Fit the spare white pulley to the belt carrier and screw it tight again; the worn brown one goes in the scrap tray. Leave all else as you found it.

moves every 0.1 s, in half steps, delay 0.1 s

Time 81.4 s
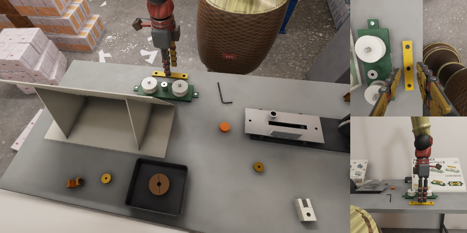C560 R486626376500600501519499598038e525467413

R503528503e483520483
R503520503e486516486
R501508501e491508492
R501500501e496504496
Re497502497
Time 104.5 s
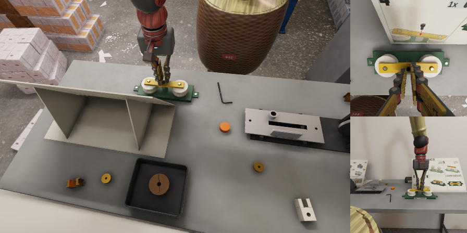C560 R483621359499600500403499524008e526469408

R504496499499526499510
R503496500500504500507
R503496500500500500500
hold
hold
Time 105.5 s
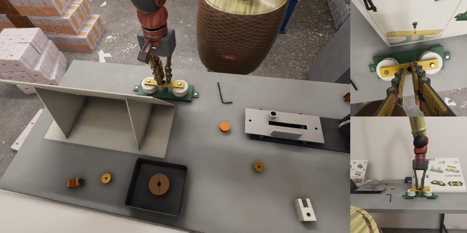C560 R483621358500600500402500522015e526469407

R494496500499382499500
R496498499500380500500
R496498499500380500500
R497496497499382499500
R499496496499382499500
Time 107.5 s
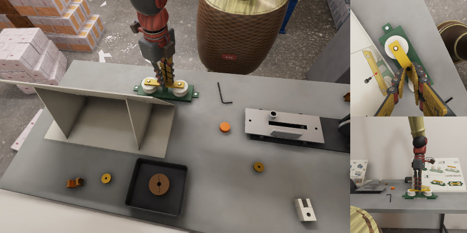C560 R484620356500600500554500584015e526469406

R504496507500390500484
R501496504499430501500
hold
R501496501500496500500
R501496501
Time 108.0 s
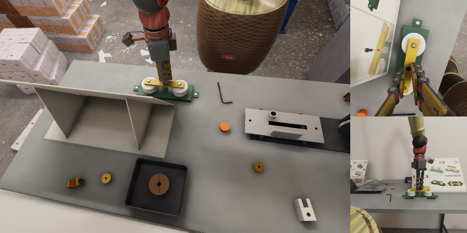C560 R484620357500600500493500600010e527469407

hold
hold
hold
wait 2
R501498499500548500500
R501498496500596500500
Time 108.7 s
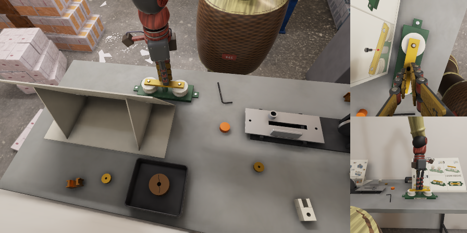C560 R484620357500600500493500600008e527469407

R500498497500618500500
R500498497499618501500
R499498499501618501500
R497498500501618501500
R496498501500620500500
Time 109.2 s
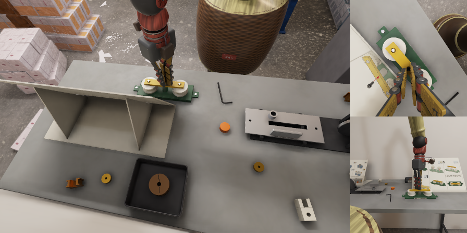C560 R483620355500600500580500561008e526469406

R497498503500620500500
R497498506500618500500
R497498506501618501500
R499498507501618501500
R500498508501618501500
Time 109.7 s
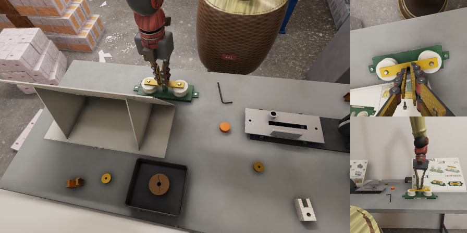C560 R482620355500600499594500467008e526470406

R502498510500620500500
R503498508501620499500
R504498510501618499500
R506498508501618499500
R509498508501618501500
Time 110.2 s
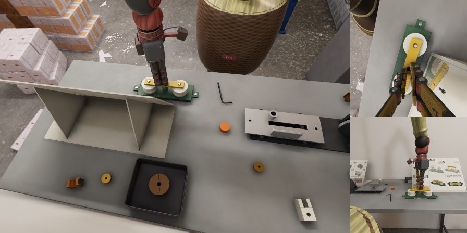C560 R480620357500600500504500400008e525469407

R509498508501618501500
R510498507500618500500
R511498506499620499500
R511498503500620500500
R511498503501618499500
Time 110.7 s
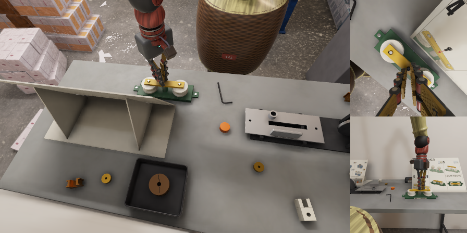C560 R481620358499600500419499441008e526469408

R511498500501618499500
R510498498500610500500
R508498500500570500500
R506498500499526499510
R503498500499504499508
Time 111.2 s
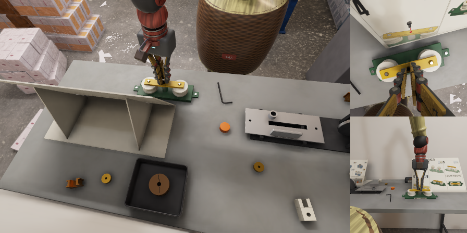C560 R483620358500600501409500542008e526469408

hold
hold
Re494494489
hold
R501498501500490500500
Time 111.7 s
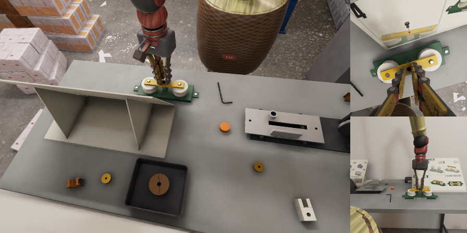C560 R483621358500600500410500544016e526469407

R500496503500450500500
R499496504500408500500
R494496503499386499500
R496498501499382499500
R496498499499382499500
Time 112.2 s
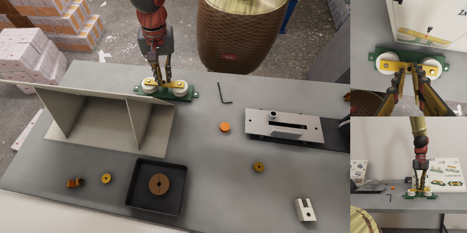C560 R483620358500600500401500489016e526469407

R496498499500382500500
R497496497500382500500
R499496496499380499500
R500496494499380499500
R500496494499382499500
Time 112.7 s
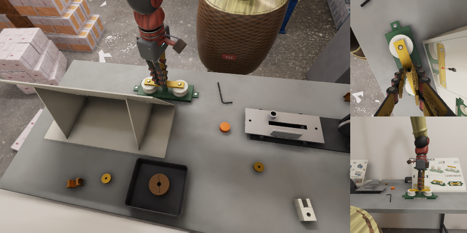C560 R481621357500600500464500407016e525469407

R501496496499382499500
R503498497500382500500
R506498497499382501500
R507496496499382499500
R507496498499382499500
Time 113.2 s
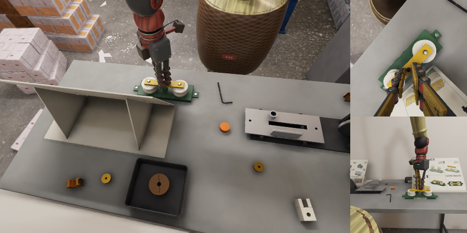C560 R481621356500600500566500425016e525469406

R507496498500380500500
R508496500500380500500
R509496503499382499500
R507498504499382499500
R506498506499382499500
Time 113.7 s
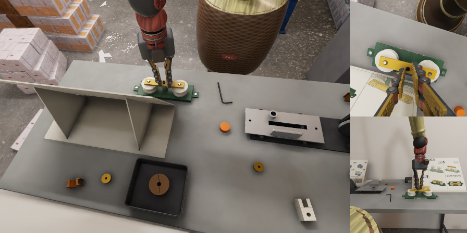C560 R483620355500600500597500524016e526469406

R506498506500382500500
R507498507500382500500
R504496507499382499500
R503496508499390499484
R502496507500430500500
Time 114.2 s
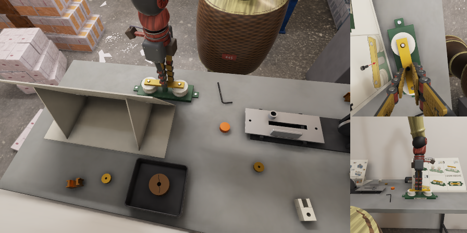C560 R484621356500600500524500597016e526469406

R503498503500472500500
hold
hold
hold
hold
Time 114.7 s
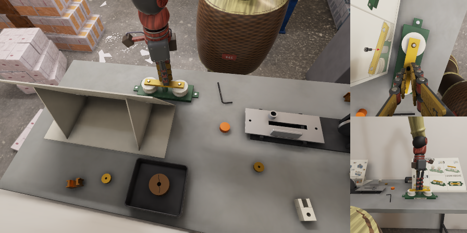C560 R484621357500600500492500600008e526469407

hold
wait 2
R500496500500544500500
R500498497500588503500
R499498496500606503500
R497498497500606500500
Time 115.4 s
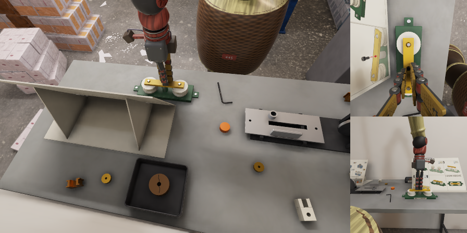C560 R484621356500600500523500597008e526469406

R496498499499606499500
R497498500500608500500
R496498501501608501500
R497498503501606501500
R496498504501606501500
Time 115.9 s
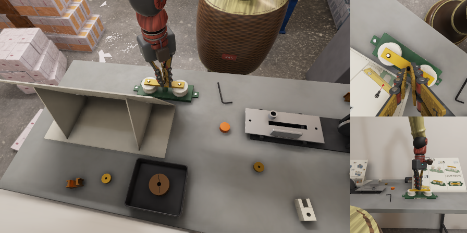C560 R483621355500600500594500534008e526469406

R497498506500602500500
R499498507500578500500
R502498507500552500500
R503498506503538500500
R503498506503534500500
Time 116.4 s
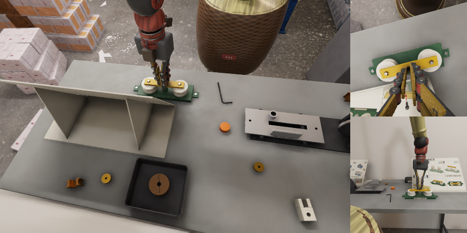C560 R481621355500600499591500458008e525469406

R503498506501534499500
R503498506500540500500
R502498507500564500500
R503498508501590501500
R503498508501604499500
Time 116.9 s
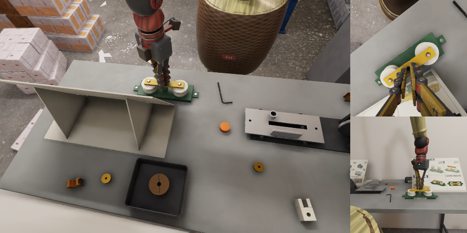C560 R481621356500600499567500426008e525469406

R504498510501602499500
R506498508501586499500
R507498507501568501500
R506498506500558500500
R506498506500556500500
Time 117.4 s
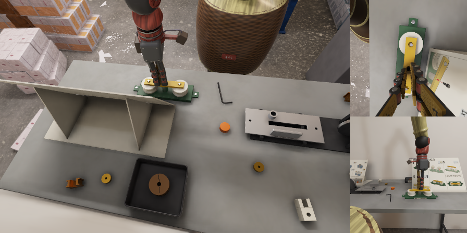C560 R480621357500600500491500400008e525469407

R507498504501556499500
R507498504501558499500
R507498504500558500500
R507498504500556500500
R507498504500556500500
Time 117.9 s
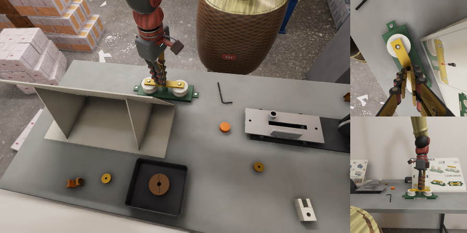C560 R481621358500600500442500419008e525469407

R509498503500556500500
R509498503500556500500
R509498503499556499500
R507498501499556499500
R507498501500554500500
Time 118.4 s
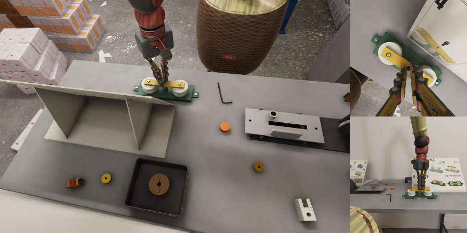C560 R481621359500600500409500458008e525469407

R501496501500488500500
hold
hold
hold
hold
